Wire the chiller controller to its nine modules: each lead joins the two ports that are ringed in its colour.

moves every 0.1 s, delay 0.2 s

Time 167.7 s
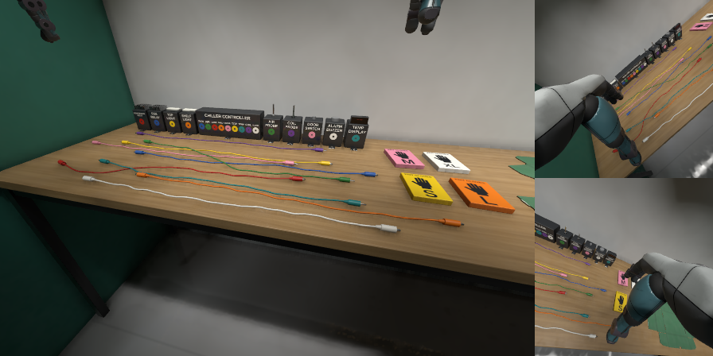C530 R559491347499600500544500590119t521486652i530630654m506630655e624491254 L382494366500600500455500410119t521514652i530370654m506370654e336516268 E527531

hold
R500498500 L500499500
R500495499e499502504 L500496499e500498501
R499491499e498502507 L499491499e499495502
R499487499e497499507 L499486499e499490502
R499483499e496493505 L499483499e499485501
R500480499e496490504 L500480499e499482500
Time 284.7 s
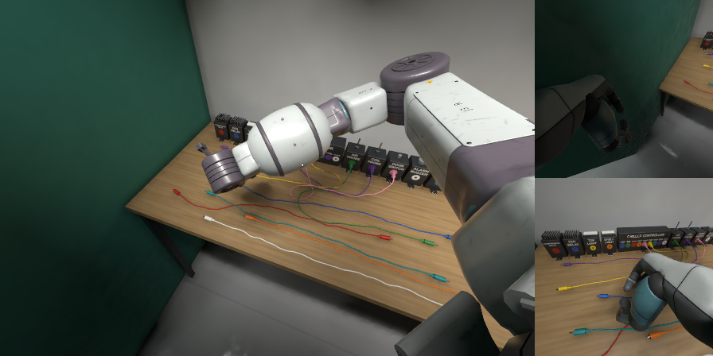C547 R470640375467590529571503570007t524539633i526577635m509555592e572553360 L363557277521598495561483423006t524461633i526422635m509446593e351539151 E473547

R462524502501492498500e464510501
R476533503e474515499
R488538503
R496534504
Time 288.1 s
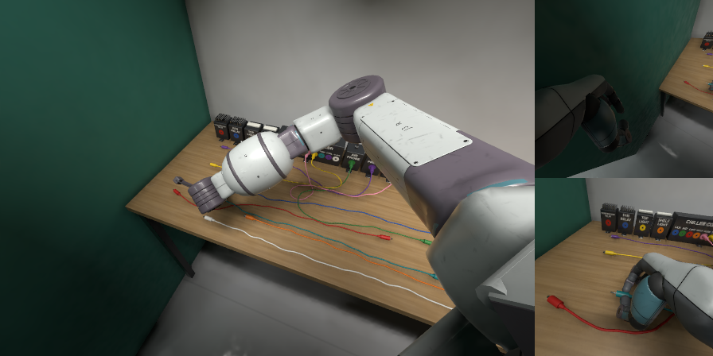C547 R450667380462591519546501589000t525544632i528571634m509554584e556565360 L363557277521598495561483423006t524461633i526422635m509446593e350539151 E473547

R500496501
R500491501
R499483500t501506497i501493497m500502498
R500477499t500503499i500496499e502484502
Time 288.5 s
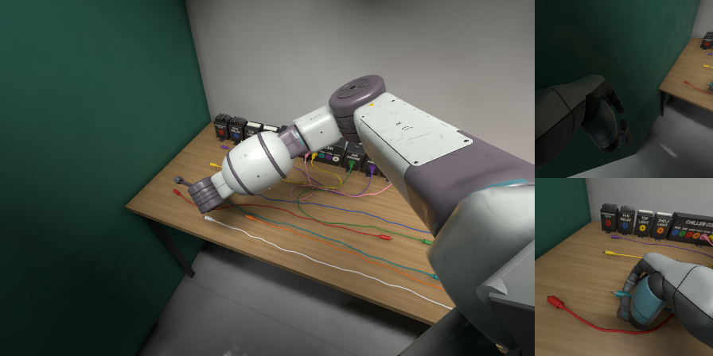C547 R450666380462591519546500589000t525544632i528571635m509554580e557564360 L363557277521598495561483423006t524461633i526422635m509446593e351539151 E473547

R500473500
R500472501i500496498
R500483500t501504498
hold
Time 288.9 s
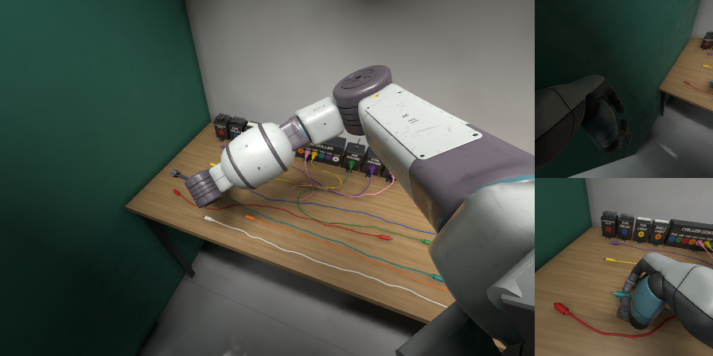C547 R449657380462590519546500589000t524543633i527571636m509556578e558558361 L362557277521598495561483423006t524461633i526422635m509446593e351539151 E473547

hold
hold
R508492501500503501500
R518482503500507502500
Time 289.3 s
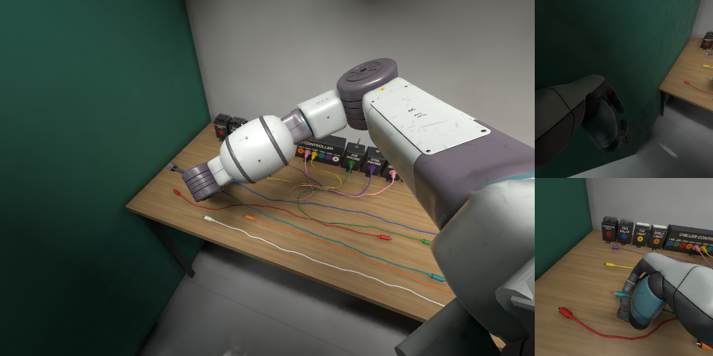C547 R450654380462591519546500589000t524543633i527571635m509556578e559557361 L362558277521598495561483423006t524461633i526422635m509446593e351539151 E473547

R530471506499512503500
R537465506498516504500
R541460507497518504500t501506498i501494497
R541460507497518504500t501507497i501493496e534481497
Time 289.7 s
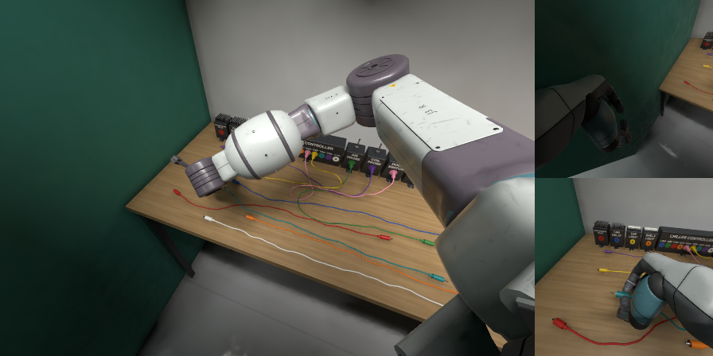C547 R458646381462589523556503583000t524543633i527571635m509556578e569553360 L362558277522598495561483423006t524461633i526422635m509446593e351539151 E473547

R541461508498518504500t501508497i501492496e534479496
R541461508498518504500t502509496i502491495e534483494
R544463508498519504500t502510496i502490495e536486491
R546468508497519504500e536489490
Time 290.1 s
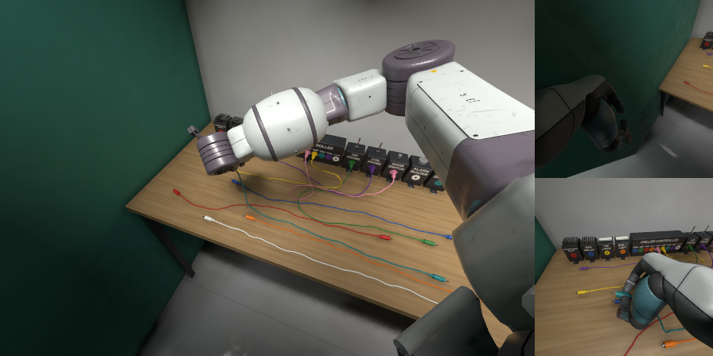C547 R475629384462588530574510566000t524544633i527571635m509556578e583545358 L363557277522598495561483423006t524461633i526422635m509446593e351539151 E473547

R549475509498519504500t502511495i502490495e537490489
R550484509498520504500
R552492510499520504500
R553500510499520504500
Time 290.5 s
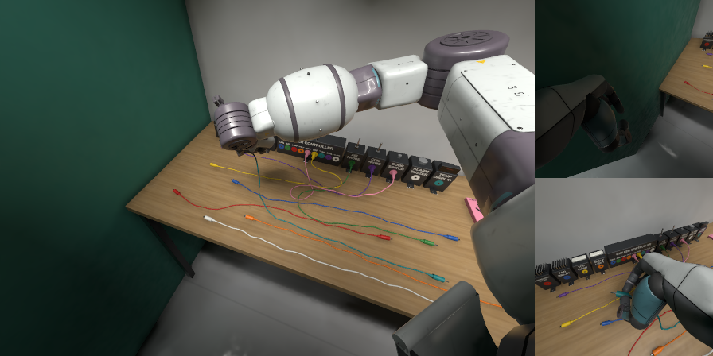C547 R497616388466586538590517541000t525544633i528571635m509556578e599541354 L363557277522598495561483423006t524461633i526422635m509446593e351539151 E473547

R554512509500519504500
R552521509501518504500t501509496i501491496e532509483
R548530508501516504500t501508496i501492496e528510484
R545533508501515503500t501505498i501495498e525511485
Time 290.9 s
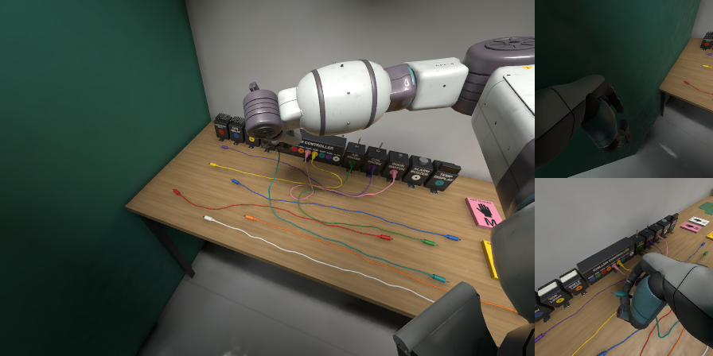C547 R516618392471584546596523519000t525544633i528571635m509556578e614545347 L363557277522598495561483423006t524461633i526422635m509446593e351539151 E473547

R544538507501514503500t501504498i501495498e522514486
R543536508502513503500t501505498e520512486
R543538508501513503500t501505498
R541537509501514503500
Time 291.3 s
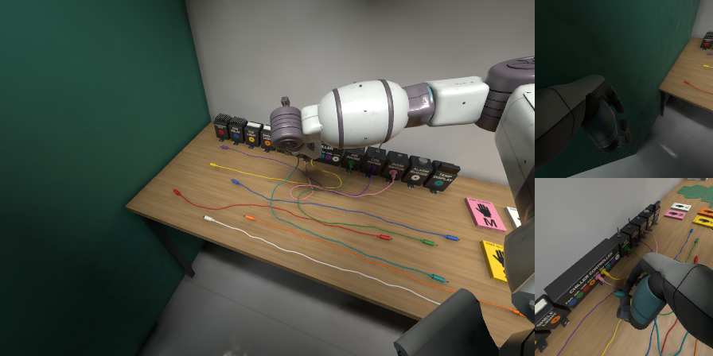C547 R537634396478582553596528497000t525544633i527571636m509556578e624550341 L363557277522598495561483423006t524461633i526422635m509446593e351539151 E473547

R537538512499515504500t501507498i501493497
R529538516496515505500t501508497i501492496
R521535523493515506500t501509496i501491495
R514531526492514507500t501510495i502490494e489506507
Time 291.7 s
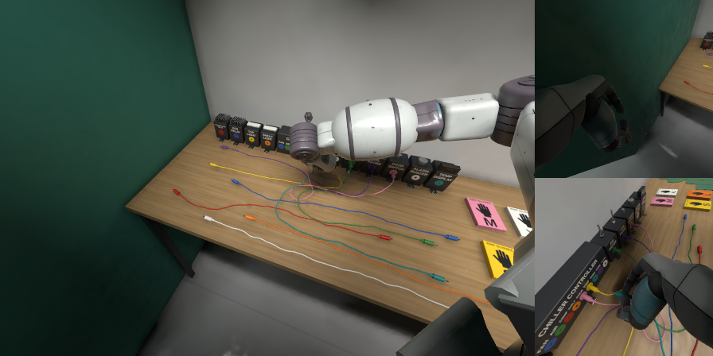C547 R551648400484581556592533480000t525544633i527571636m509556578e628555338 L362557277521598495561483423006t524461633i526422635m509446593e350539151 E473547

R508519524493511506500t501511495i502489494
R506506519495507504500
R505500512
R503499507t501509496i502490496
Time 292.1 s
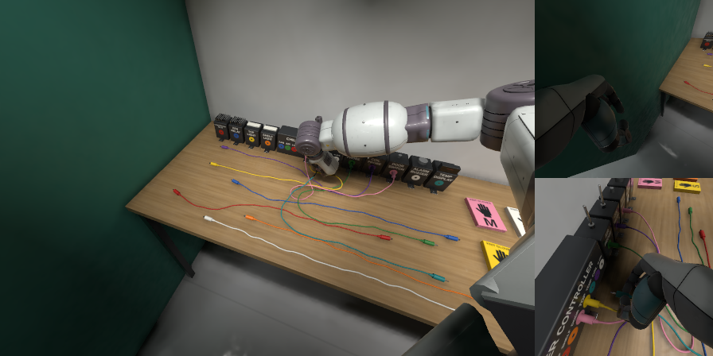C547 R556659409487585551584537460000t524544633i527571635m509556578e624556340 L363557277521598495561483423006t524461633i526422635m509446593e351539151 E473547

R501500503500500500500t501506497i501494497
R500500502t501505498i501495498
Ri501494497
hold
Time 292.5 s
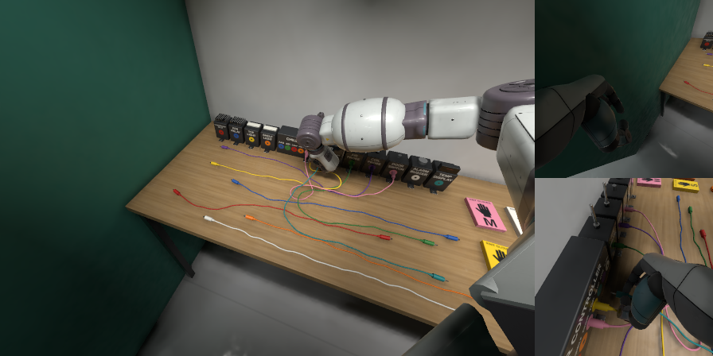C547 R558659412487586550583537458000t524544633i527571636m509556578e624557340 L362557277521598495561483423006t524461633i526422635m509446593e350539151 E473547

hold
hold
R502498506500502500500
R504496512500504500500
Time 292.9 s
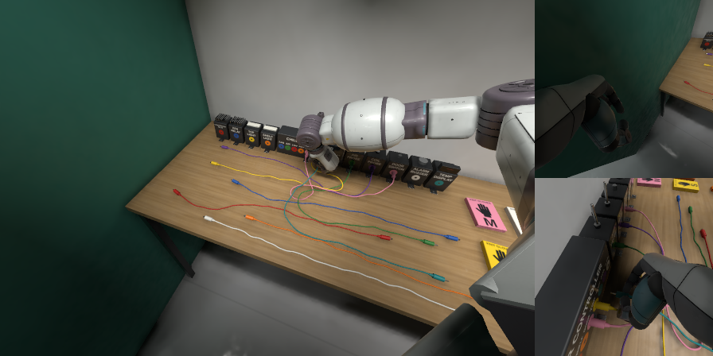C547 R558659412487586550583537458000t524543633i527571636m509556578e624557340 L363557277521598495561483423006t524461633i526422635m509446593e351539151 E473547

R504497513
R504499510
R503500507
R502499505501500500500
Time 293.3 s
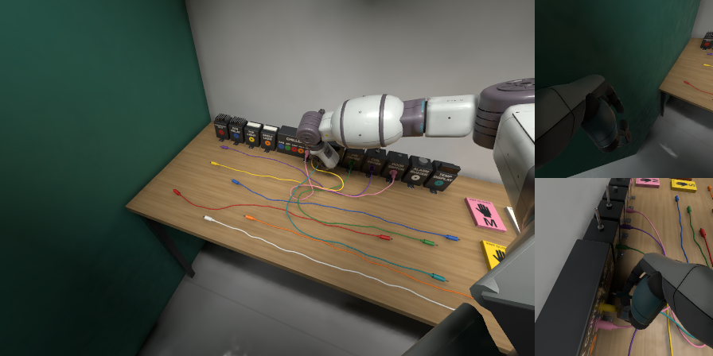C547 R559658417488586550581537455000t524543633i527571636m509556578e623557341 L363557277521598495561483423006t524461633i526422635m509446593e351539151 E473547

R501500503
hold
hold
hold
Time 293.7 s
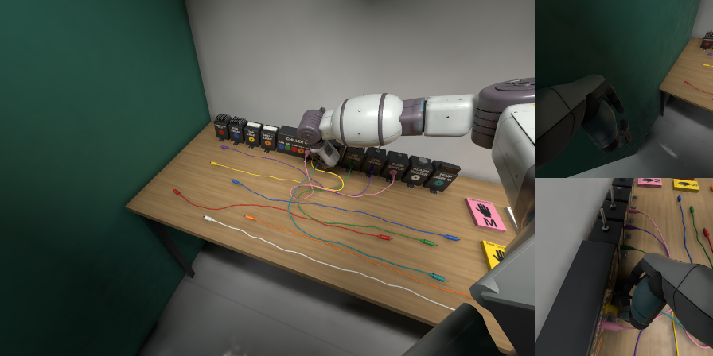C547 R560658418488585551581538455000t524543633i527571636m509556578e622557341 L362557277521598495561483423006t524461633i526422635m509446593e351539151 E473547

R501500501t501509496i502491495m500499502
R501500502t502513494i503487493
R501500503m500500501
R501500504t502514493i502486492
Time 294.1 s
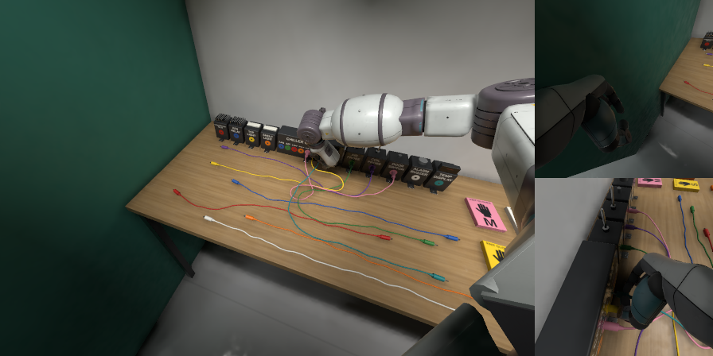C547 R560658418488585551581538455000t524544633i527571636m509556579e622557341 L363557277521598495561483423006t524461633i526422635m509446593e351539151 E473547

Rt502517491i501483490
R501500503t503519490i502481489m500500499
Rt504522488i503479487
Rt505524486i503476484
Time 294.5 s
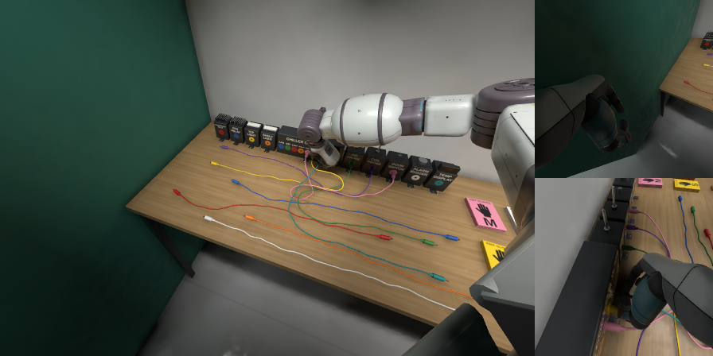C547 R560658419488585551581538455000t523544633i530571636m509556579e622557341 L363557277521598495561483423006t524461633i526422635m509446593e351539151 E473547

R500500501t506526484i505474482
Rt506525485i505476483
Rt505523486i505477484
R501500501t504520489i504481487m500501498
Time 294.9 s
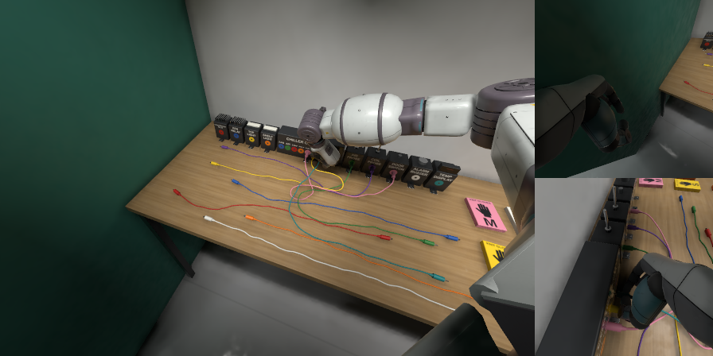C547 R560658419488585551581538455000t523544633i527570636m509556579e622557341 L363557277521598495561483423006t524461633i526422635m509446593e351539151 E473547

R503500504t504516492i503484490m500501497
R504500507m500501498
R504500509t504519490i502481488m500500501
R503499511t506521488i500479485
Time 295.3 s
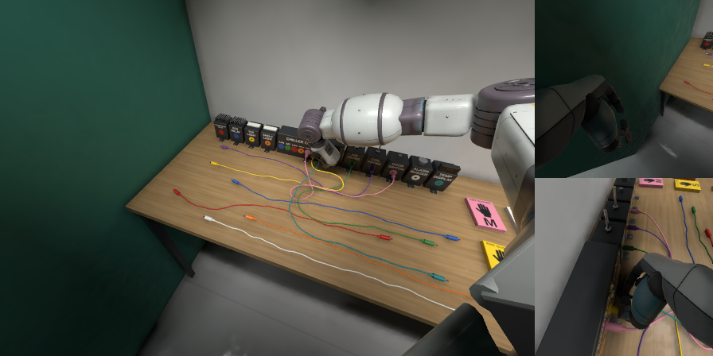C547 R561658420488586551581537455000t523545633i530571636m509557576e622557341 L363557277521598495561483423006t524461633i526422635m509446593e351539151 E473547

R503499510t508524486i501477483m500499502
R504500507t509526484i504474481
hold
R502501503
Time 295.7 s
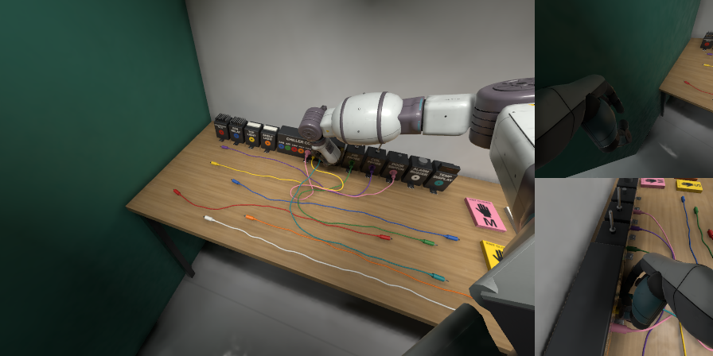C547 R562658422488585551581538455000t522545633i527571636m509556578e622557342 L363557277521598495561483423006t524461633i526422635m509446593e351539151 E473547

hold
hold
R501501501t505518490i504482489
R501501500t501504498i501495498
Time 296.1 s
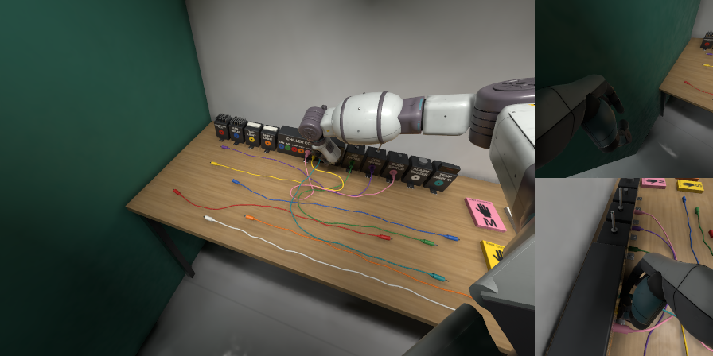C547 R562657423488585551581538456000t522545633i527571636m509556578e622557342 L363557277521598495561483423006t524461633i526422635m509446593e351539152 E473547

Rt500499500i500501500
R501500500
R501497498t501499500i500502500
R500492495
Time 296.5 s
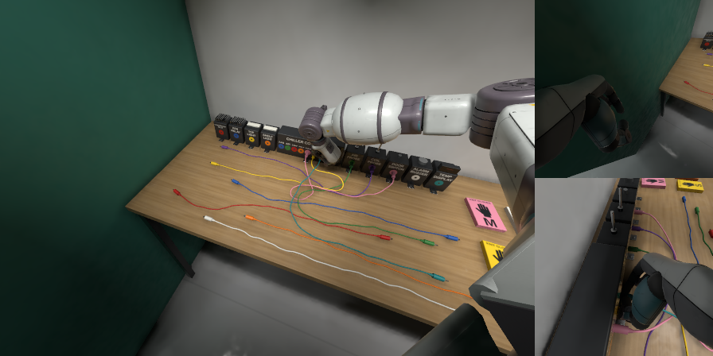C547 R562657422488585551581538456000t521543633i527572636m509556578e622557341 L362557277521598495561483423006t524461633i526422635m509446593e351539151 E473547

R500484490t500496500i499504500
R498476484t500495500i499506500m500499505
R489468477t501497500i499504499m500499507e509488495
R479465474500498499500i500502499m500500507e505486498
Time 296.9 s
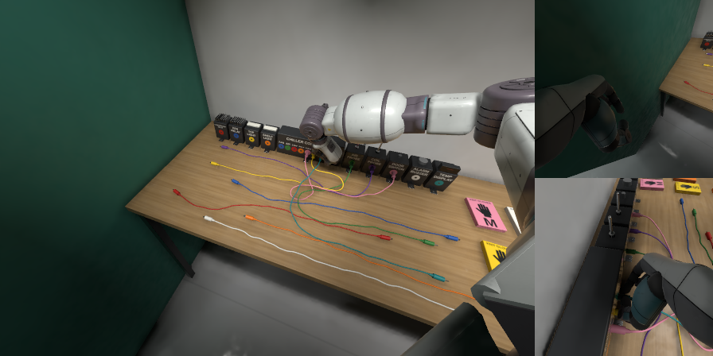C547 R562653419488585551581538456004t522541633i527574636m509556578e625555339 L363557277522598495561483423006t524461633i526422635m509446593e351539151 E473547

R465470482500492497500m500500508
R456481493500486496500t501500500m500500507
R450491504501483495500m500499506
R452498510502482494500
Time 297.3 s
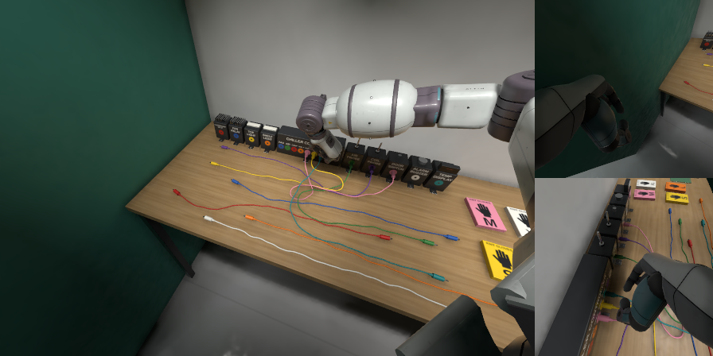C547 R552640411487585550585536462007t523539633i526577635m509555588e623551342 L362557277521598495561483423006t524461633i526422635m509446593e350539152 E473547

R454501512502481494500
R455500512502481495500e468498517
R454499512502481495500
R453499512502481495500
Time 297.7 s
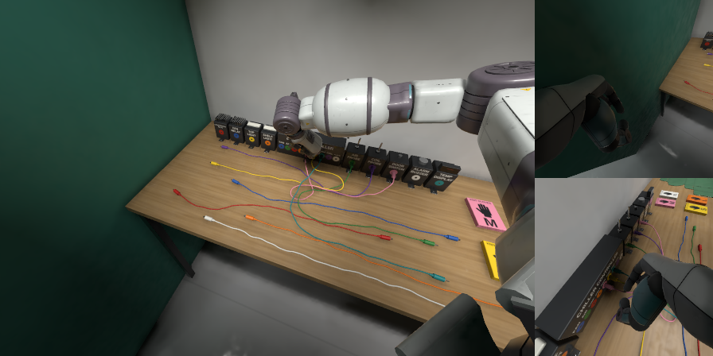C547 R530639415480586547595528489006t524539633i526577635m509554592e610551349 L363557277521598495561483423006t524461633i526422635m509446593e351539151 E473547

R454500512502482495500
R454500512502482495500
R454500513503481495500
R454500512503481495500e468497510
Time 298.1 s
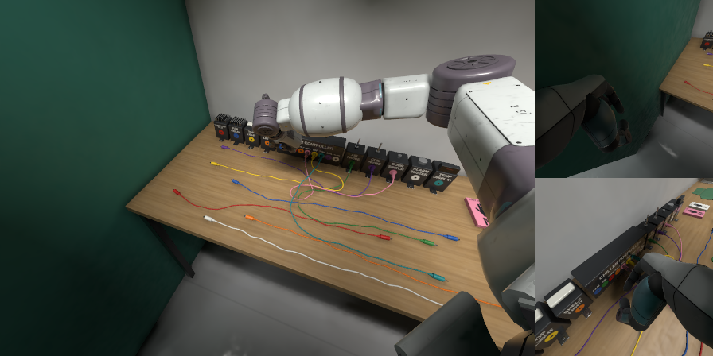C547 R513639420475586544597522512006t524539633i526577635m509554592e596551355 L362558277521598495561483423006t524461633i526422635m509446593e351539151 E473547

R455499512502481495500e469496509
R454499513502481495500e469497508
R454501512502481495500e469499507
R454500512502482496500e469498506
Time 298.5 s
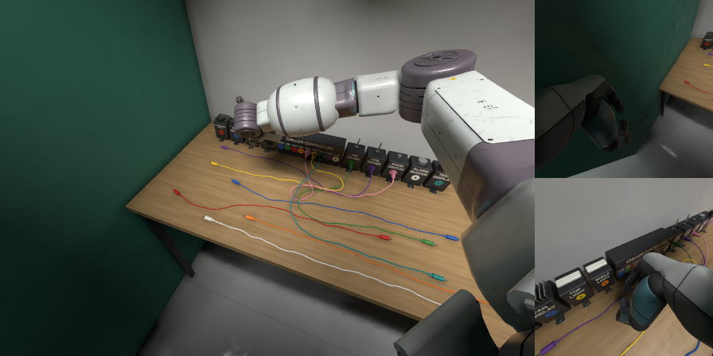C547 R494639425471588538591514538006t524539633i526577635m509554593e583550359 L362558277521598495561483423006t524461633i526422635m509446593e350539151 E473547

R454499513502482496500
R454501513503481495500
R455504515503481495500
R457510516502482496500
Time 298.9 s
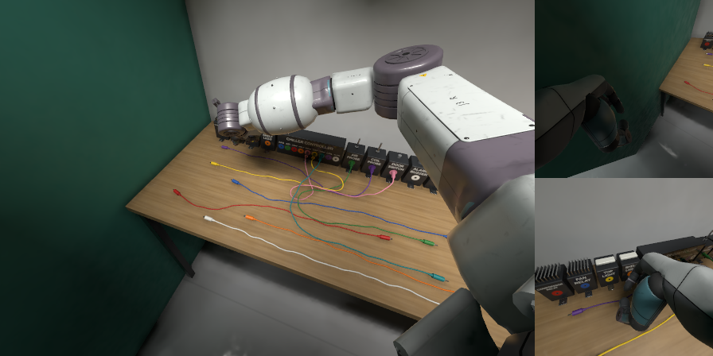C547 R475639430468589532579507561006t524539633i526577635m509554593e569550361 L362558277521598495561483423006t524461633i526422635m509446593e351539151 E473547

R465519519502486497500
R474528519501490498500
R487535519501495499500
R496536518501498500500
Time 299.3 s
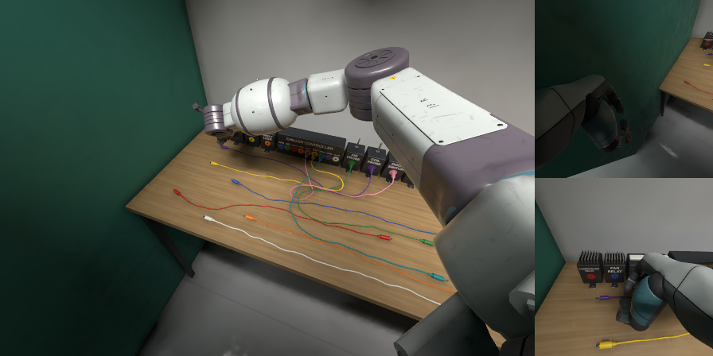C547 R459645437467591526563501577006t524539633i526577635m509554593e556554361 L362558277521598495561483423006t524461633i526422635m509446593e351539151 E473547

R501532514
R501523510
R502513505
hold
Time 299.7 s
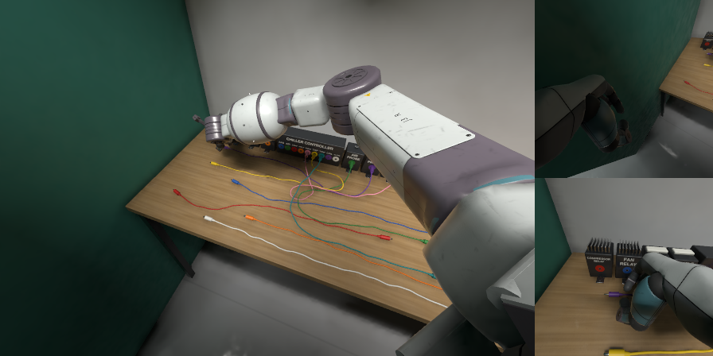C547 R456658443467591525560500580006t524539633i526577635m509554593e550562360 L362558277521598495561483423006t524461633i526422635m509446593e351539151 E473547

hold
hold
R497506509500505500500t500498500i499502500
R493511517500509500500
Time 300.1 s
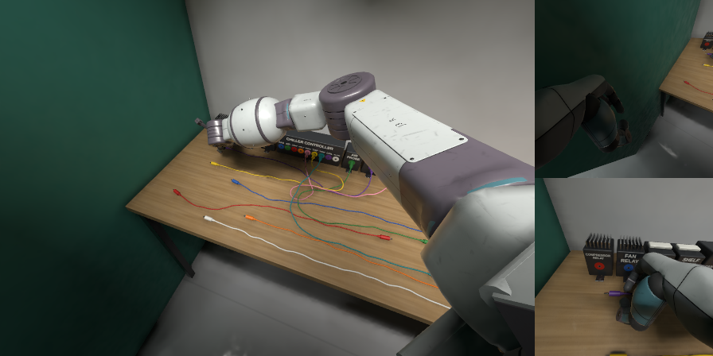C547 R456660444466591526561500579006t524539633i526577635m509554593e549563360 L362558277521598495561483423006t524461633i526422635m509446593e351539151 E473547

R492515516500509500500i500501500
R494513512500507500500
R498513506500504500500
R500511502
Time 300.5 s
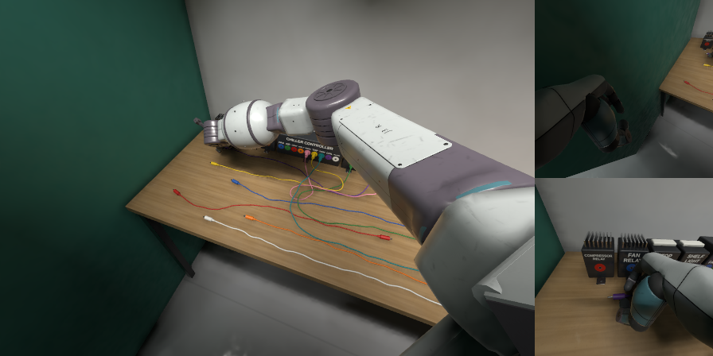C547 R454665450469591529569500572009t524537633i526579636m509554593e539568357 L363558277521598495561482423006t524461633i526422635m509446593e351539151 E473547

R501507500
hold
hold
Ri500501500
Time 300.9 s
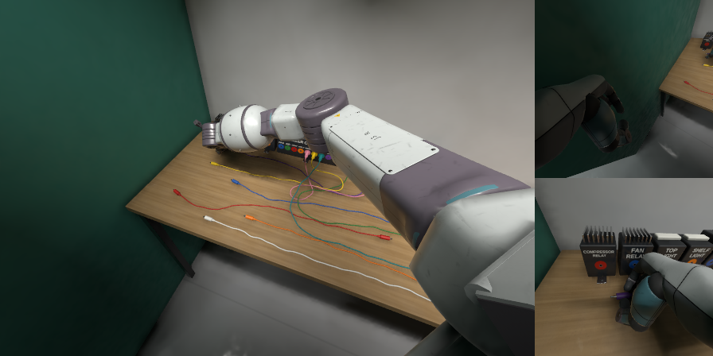C547 R453667451469591530570500571009t524537633i526579635m509554593e536571357 L362557277521598495561483423006t524461633i526422635m509446593e350539152 E473547

Rt500502501i500498500
Rt500505501i501495500
hold
Ri500495500
